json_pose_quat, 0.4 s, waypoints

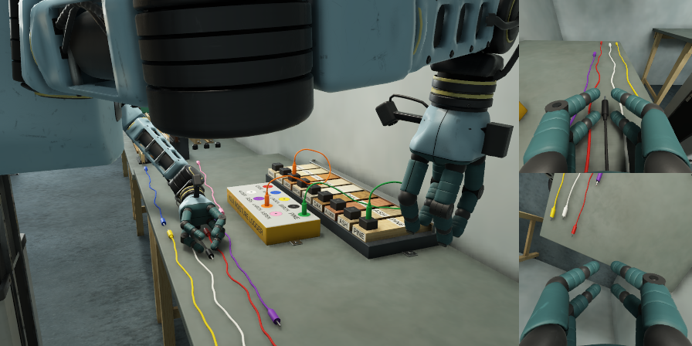R 441 -365 228, -4 8 -100, 91 42 0, 14, tips 19 -15 131, 19 15 131, -19 15 131, -19 -15 131. L 282 123 30, 0 -95 -32, -100 0 0, 14, tips 19 15 131, 19 -15 131, -19 -15 131, -19 15 131. Base. Camera 101 -731 419, 32 91 -27, 94 -34 -2
{"right": {"position": [0.441, -0.365, 0.228], "rotation": [0.039, -0.537, -0.843, -0.023], "gripper": 0.014, "thumb": [0.019, -0.015, 0.131], "index": [0.019, 0.015, 0.131], "middle": [-0.019, 0.015, 0.131], "ring": [-0.019, -0.015, 0.131]}, "left": {"position": [0.282, 0.123, 0.030], "rotation": [0.412, 0.575, -0.576, 0.410], "gripper": 0.014, "thumb": [0.019, 0.015, 0.131], "index": [0.019, -0.015, 0.131], "middle": [-0.019, -0.015, 0.131], "ring": [-0.019, 0.015, 0.131]}, "base": [0.000, 0.000, 0.000]}

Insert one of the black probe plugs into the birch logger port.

{"right": {"thumb": [0.019, -0.015, 0.132], "middle": [-0.019, 0.016, 0.131]}, "left": {"position": [0.282, 0.123, 0.026], "rotation": [0.411, 0.576, -0.576, 0.409], "gripper": 0.013, "thumb": [0.019, 0.015, 0.132]}}
